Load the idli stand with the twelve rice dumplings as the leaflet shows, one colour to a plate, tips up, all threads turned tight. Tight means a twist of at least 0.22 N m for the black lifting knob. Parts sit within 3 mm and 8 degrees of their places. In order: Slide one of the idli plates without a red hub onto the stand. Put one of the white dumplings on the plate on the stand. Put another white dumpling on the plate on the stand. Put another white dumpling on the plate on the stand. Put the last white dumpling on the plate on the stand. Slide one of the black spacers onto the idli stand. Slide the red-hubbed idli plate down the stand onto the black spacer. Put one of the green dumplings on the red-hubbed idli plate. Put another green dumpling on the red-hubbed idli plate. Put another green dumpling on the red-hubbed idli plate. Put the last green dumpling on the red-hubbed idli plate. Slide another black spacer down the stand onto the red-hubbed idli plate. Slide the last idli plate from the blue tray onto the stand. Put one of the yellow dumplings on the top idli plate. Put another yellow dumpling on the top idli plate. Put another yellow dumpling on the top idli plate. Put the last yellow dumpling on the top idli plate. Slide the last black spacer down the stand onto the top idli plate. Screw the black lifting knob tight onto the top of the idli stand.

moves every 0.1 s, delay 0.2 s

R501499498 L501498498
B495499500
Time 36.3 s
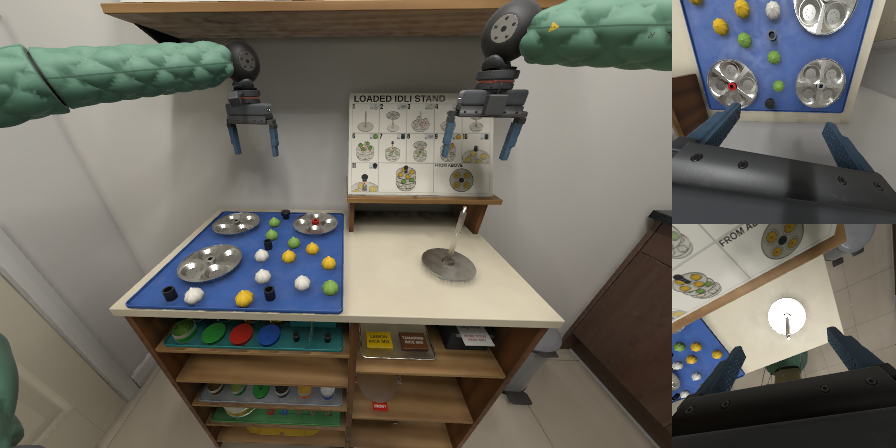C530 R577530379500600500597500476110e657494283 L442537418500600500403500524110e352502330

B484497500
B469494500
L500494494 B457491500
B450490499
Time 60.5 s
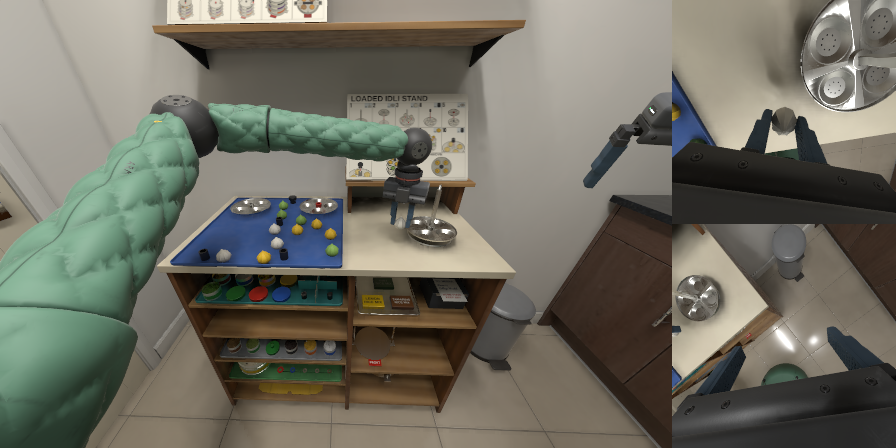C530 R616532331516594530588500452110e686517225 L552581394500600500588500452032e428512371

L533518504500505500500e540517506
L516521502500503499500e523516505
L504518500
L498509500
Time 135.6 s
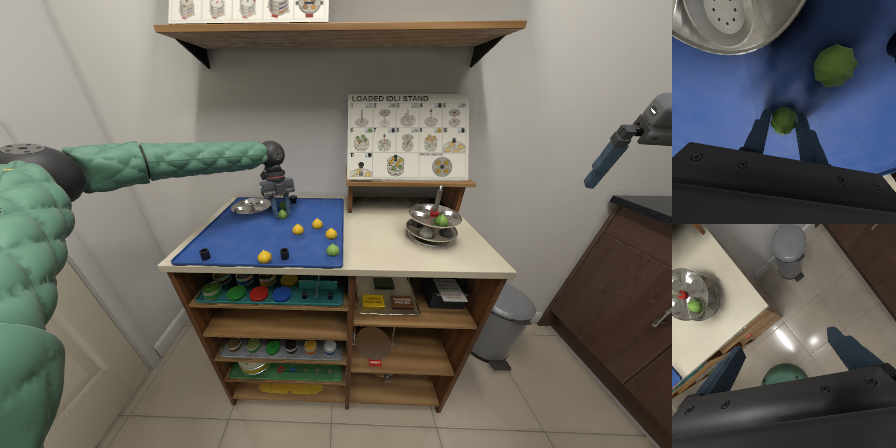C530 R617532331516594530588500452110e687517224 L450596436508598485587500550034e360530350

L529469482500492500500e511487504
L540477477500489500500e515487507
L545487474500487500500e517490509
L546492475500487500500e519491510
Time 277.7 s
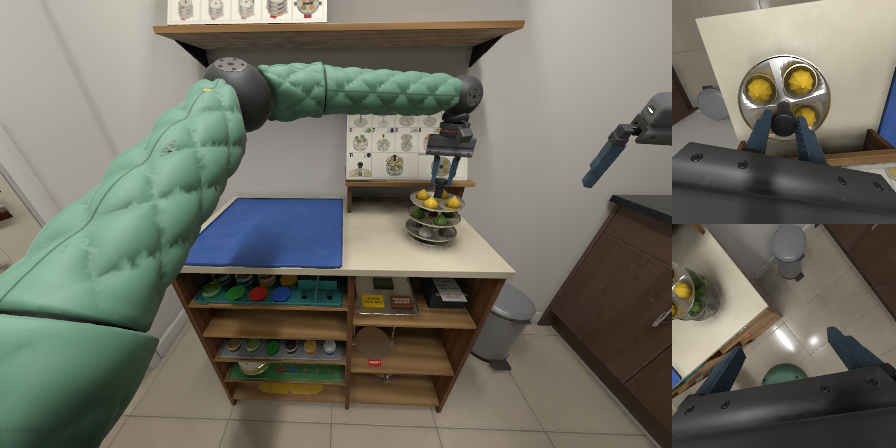C530 R616532332516594530588500452110e686517225 L575555404500600500417500555031e453501367

L500502500500554499500
L500502499500551499500e505520508
L500503499500539499500
L500504499500527500500
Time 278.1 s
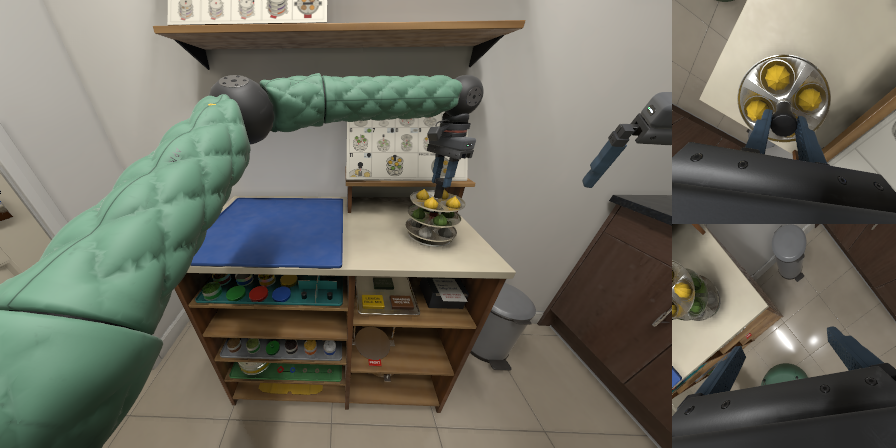C530 R616532332516594530588500452110e686517225 L574555404500600500481500598031e453507370

L500504499500525500500
L500504499500526500500e506513504
L500504499500527499500e506512504
L500504499500528499500e506512504
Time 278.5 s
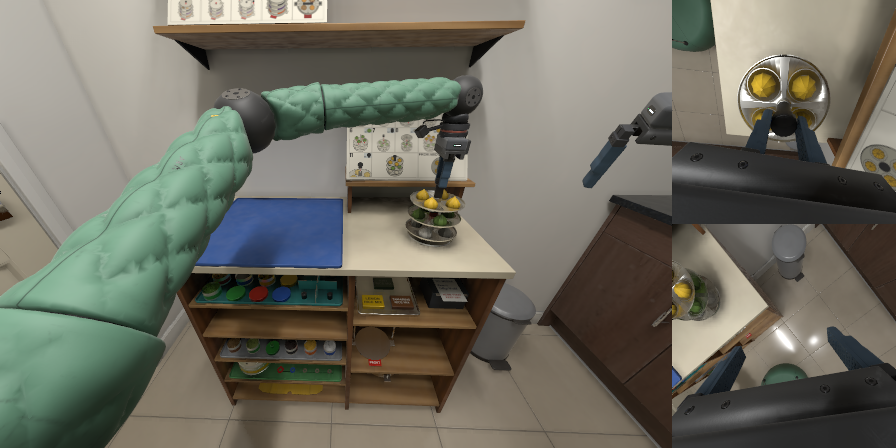C530 R616532332516594530588500452110e686517225 L574555405500600500525500597031e453511371

L500504499500529500500e508513504
L500504499500529500500e507513504
L500504499500528500500e506511503
L500504499500529500500
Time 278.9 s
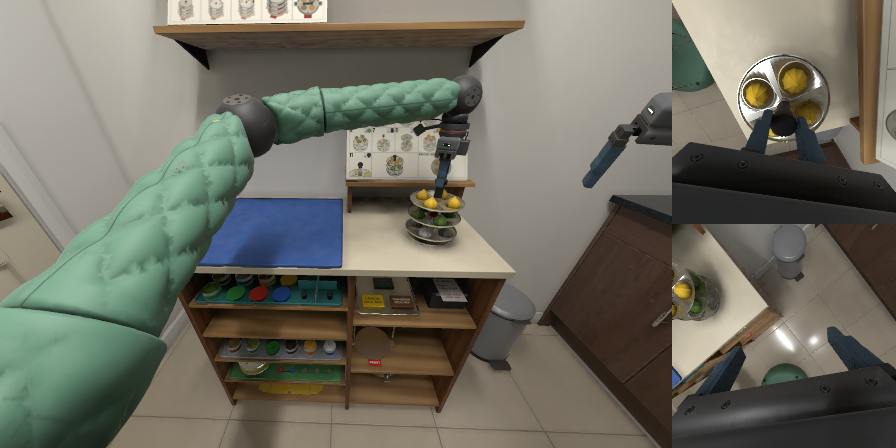C530 R616532332516594530588500452110e686517225 L574555405500600500561500579031e453513372

L500504499500529500500
L500504499500529500500
L500504498500530500500e506512503
L500504499500528499500e506510503
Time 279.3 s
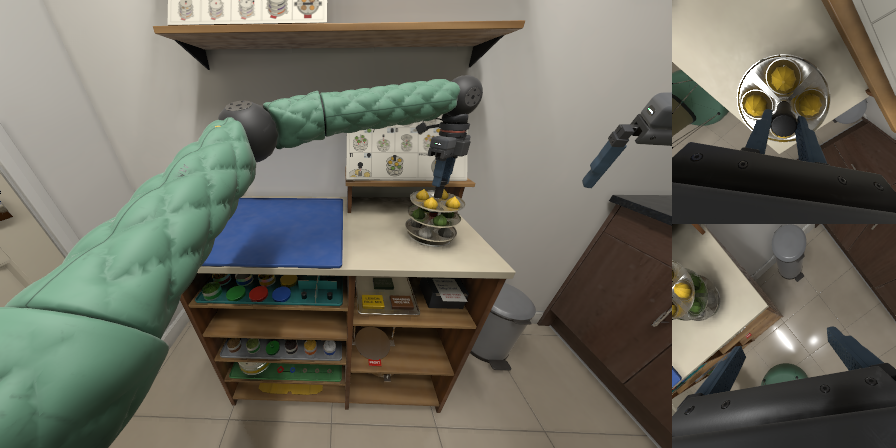C530 R616532332516594530588500452110e686517225 L575555405500600500588500548031e453516373

L500504499500518499500
hold
hold
L499502499
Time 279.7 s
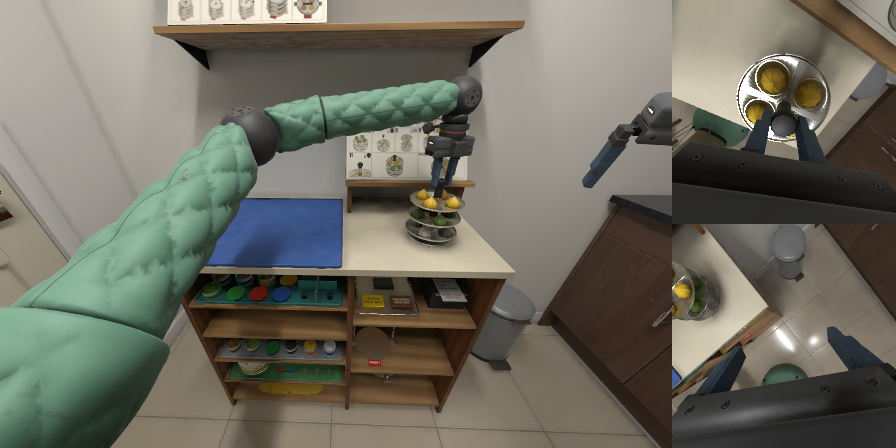C530 R616532332516594530588500452110e686517225 L575555405500600500598500520032e453517373

L499500499500502500528
hold
hold
hold
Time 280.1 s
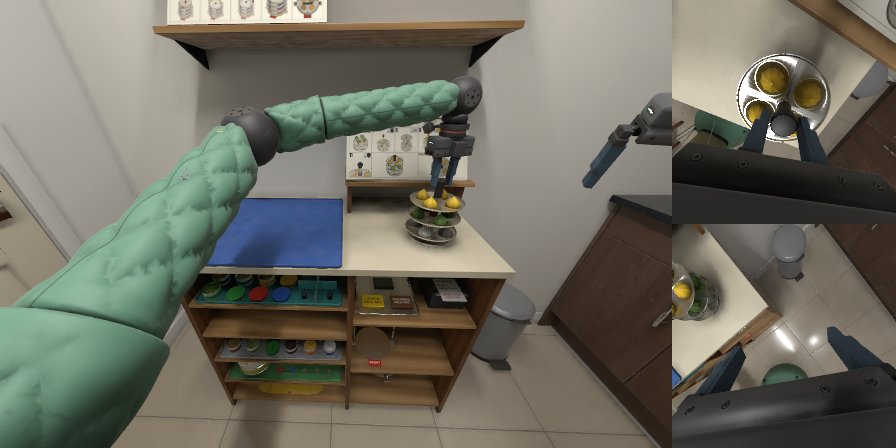C530 R616532332516594530588500452110e686517225 L575556404500600500598500519057e453517373

L499495498
L499484498
L497473498
L487464494e498486495
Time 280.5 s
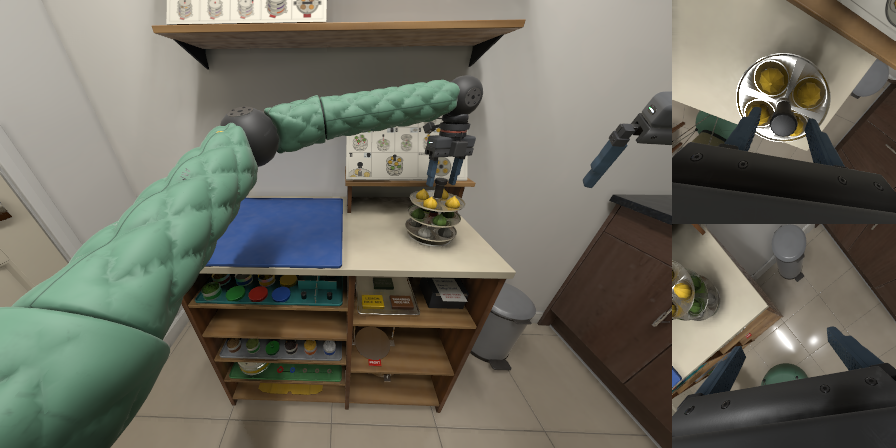C530 R616532331516594530588500452110e686517225 L575553404500600500598500518060e453516373

L475464489500500500540e485485496
L462473484500500500540e470491498
L454487481500500500540e461500501
L451494480500500500540e457502500
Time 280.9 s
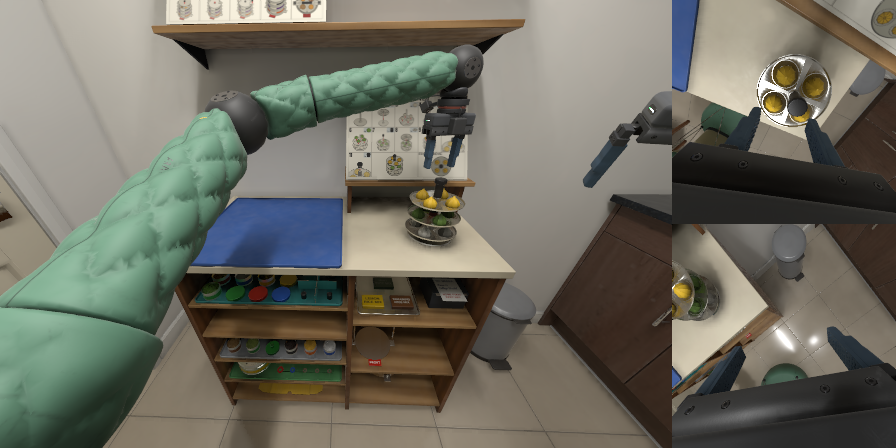C530 R616532331516594530588500452110e686517225 L565540400500600500598500518068e443509371

L452495479499500500520e458503499
L452496479e458504497
L452495479e458504496
L454495480e461505495
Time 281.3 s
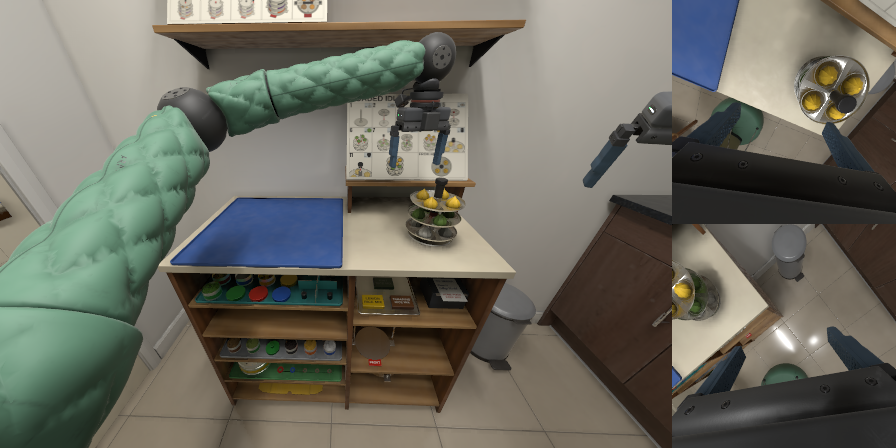C530 R616532331516594530588500452110e686517225 L544538391500600500598500518110e422509369

L458496481e464505494
L467497485e474505495
L476497490
L488498494
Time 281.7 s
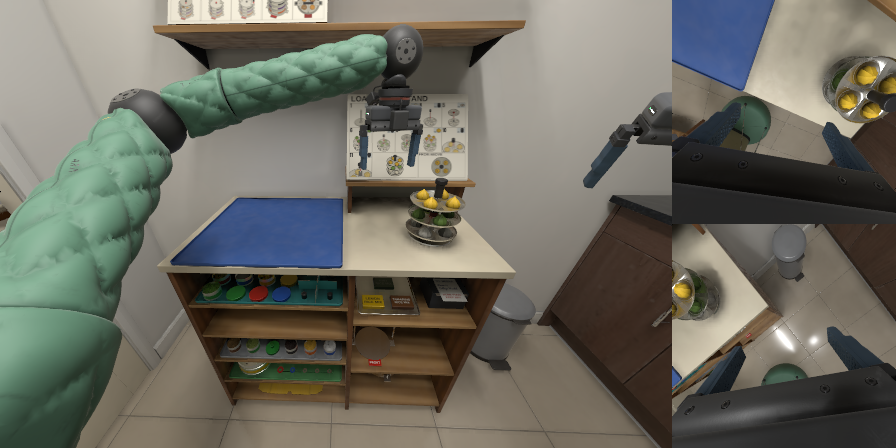C530 R617532331516594530588500452110e687517225 L527537384501600500598499519110e405510366

hold
L499499499
hold
hold
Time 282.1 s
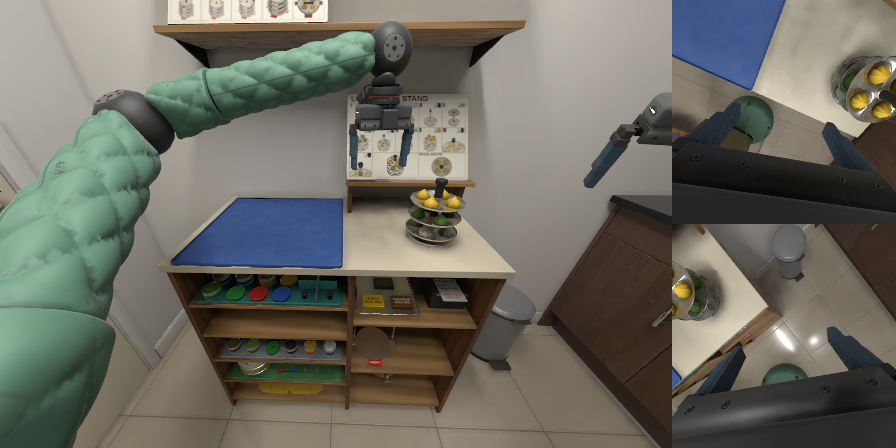C530 R617532332516594530588500452110e687517225 L525536383500600500598500518110e403510366

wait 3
L498498499
hold
hold
L499499499
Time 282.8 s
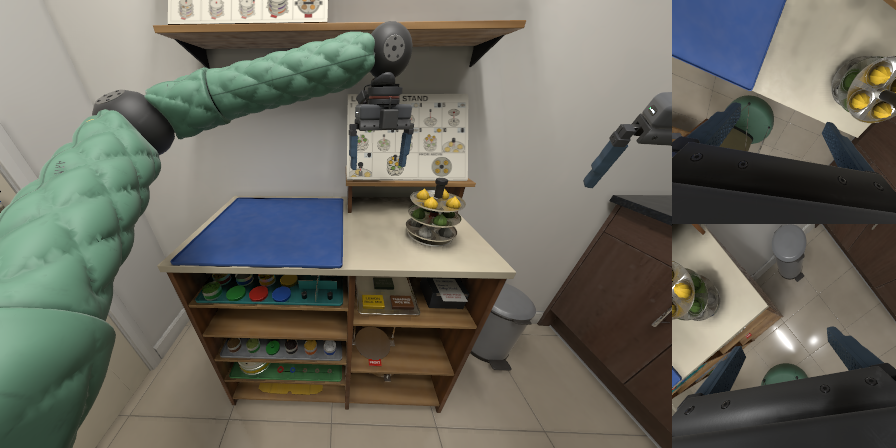C530 R617532331516594530588500452110e686517225 L524536383500600500598500518110e402510366

hold
hold
hold
hold
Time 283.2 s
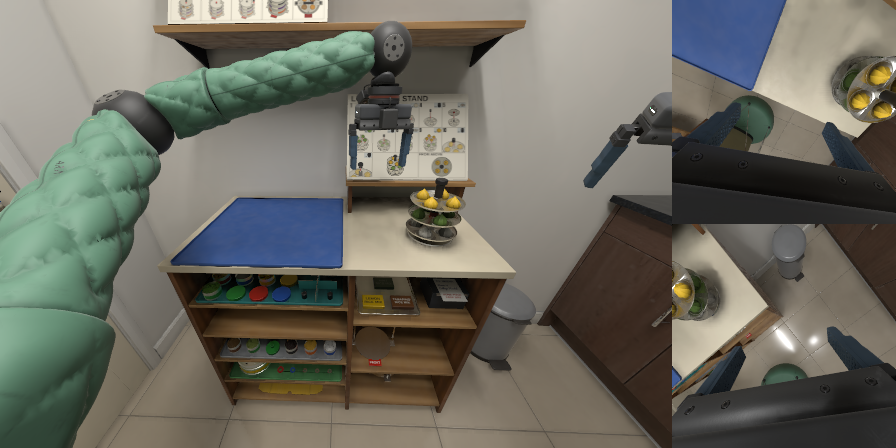C530 R617532331516594530588500452110e687517225 L524536383500600500598500518110e402510366

hold
hold
hold
hold
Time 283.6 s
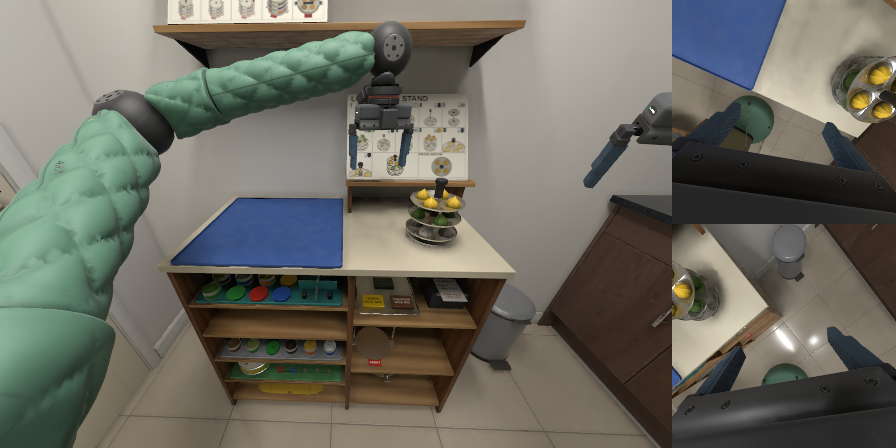C530 R617532331516594530588500452110e687517225 L524536383500600500598500518110e402510366

done
